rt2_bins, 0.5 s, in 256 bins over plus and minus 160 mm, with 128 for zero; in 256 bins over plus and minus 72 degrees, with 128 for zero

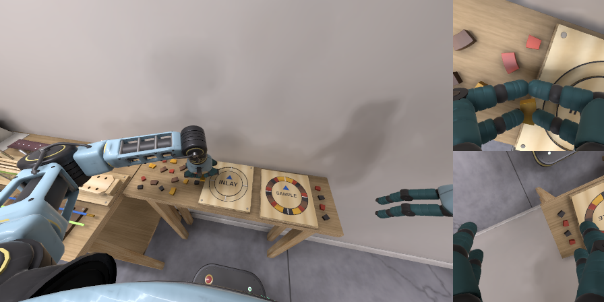R 294 -373 208, 0 0 -100, 42 91 0, 112, tips 19 -66 131, 19 66 131, -19 66 131, -19 -66 131. L 440 162 44, 19 6 -98, 28 -96 0, 0, tips 19 6 108, 19 -7 108, -19 -12 109, -19 12 109. Base. Camera 130 13 547, 65 12 -75, 17 -98 0

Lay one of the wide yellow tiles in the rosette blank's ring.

0 128 128 128 128 128 128 0 128 128 128 128 128 128 128 128 128 128 128 128 135 122 128 129 128 208 255 128 128 128 128 128 128 128 128 128 128 128 128 128 128 128
